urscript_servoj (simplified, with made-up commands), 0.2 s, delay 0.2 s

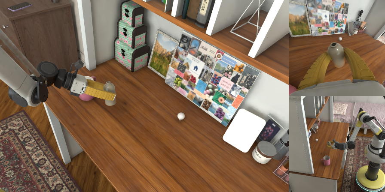R joints -31 45 159 -63 69 56, 639 108 150, 73 -54 -42, -41 -84 36, 42. Torso joints 67. Camera 248 -430 807, 52 48 -70, 73 -68 8
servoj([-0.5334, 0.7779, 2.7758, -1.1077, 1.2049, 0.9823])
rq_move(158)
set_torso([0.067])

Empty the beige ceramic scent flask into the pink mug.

servoj([-0.7424, 0.8815, 2.6774, -1.2005, 1.5209, 0.8555])
rq_move(180)
